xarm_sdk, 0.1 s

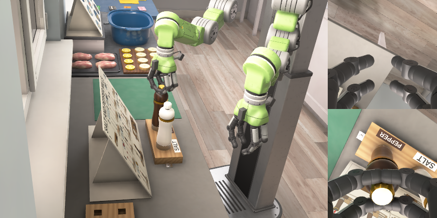R 470 81 191, 0 0 -100, -35 94 0, 0, tips 19 -5 130, 18 4 130, -18 5 131, -18 -4 130. L 384 502 229, 0 0 -100, -26 97 0, 21, tips 18 18 147, 18 -18 147, -18 -18 146, -18 18 147. Base. Camera 994 1253 887, -36 -78 -51, -92 37 8
right.set_servo_cartesian([469.7, 80.7, 191.3, -179.9, 0.0, -159.7])
right.set_gripper_position(0)
right.move_thumb(18.9, -4.9, 130.0)
right.move_index(18.4, 3.9, 130.0)
right.move_middle(-18.4, 4.9, 130.5)
right.move_ring(-18.4, -4.3, 130.3)
left.set_servo_cartesian([384.0, 502.1, 229.0, 179.9, -0.3, -164.8])
left.set_gripper_position(141)
left.move_thumb(18.3, 18.5, 146.6)
left.move_index(18.4, -18.4, 146.9)
left.move_middle(-18.4, -17.9, 146.4)
left.move_ring(-18.4, 18.1, 146.6)
base.move(0.0, 0.0, 0.0)

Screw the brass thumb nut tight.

right.set_servo_cartesian([469.6, 80.7, 191.5, -179.8, -0.1, -188.7])
right.move_thumb(18.7, 1.8, 125.6)
right.move_index(18.4, -6.5, 122.9)
right.move_middle(-18.4, -7.4, 122.5)
right.move_ring(-18.4, 6.9, 122.6)
left.set_servo_cartesian([383.9, 502.1, 229.0, 179.9, -0.3, -164.8])
left.set_gripper_position(143)
left.move_thumb(18.3, 18.3, 146.6)
left.move_index(18.4, -18.8, 146.2)
left.move_middle(-18.4, -17.3, 146.4)
left.move_ring(-18.4, 17.9, 146.6)
base.move(0.1, -0.1, 0.0)
